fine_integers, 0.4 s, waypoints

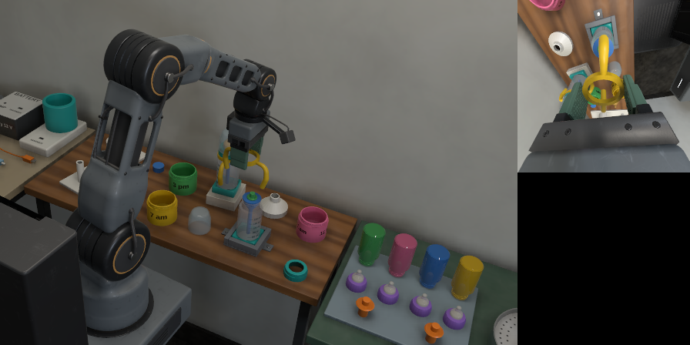R 465 -56 239, 0 1 -100, -100 -2 0, 58. Base. Camera -538 -544 980, 75 34 -58, 47 -88 9
46531,-5594,23935,-22472,21940,121,5775,0,0,0

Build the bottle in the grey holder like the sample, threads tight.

46197,-8341,16922,-24948,19004,75,4995,14,0,0
